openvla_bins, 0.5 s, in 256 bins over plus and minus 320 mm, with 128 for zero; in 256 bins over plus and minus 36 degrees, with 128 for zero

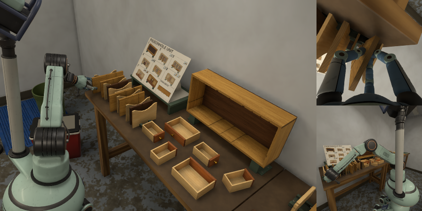R -435 -126 1700, 62 23 75, -60 -48 64, 5, tips 0 -17 146, 3 5 145, -7 5 143. Base. Camera 943, 6 -82 -57

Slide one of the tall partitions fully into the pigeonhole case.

130 106 114 128 129 127 30 128 128 128 128 128 128 128 128 128 128 128 128
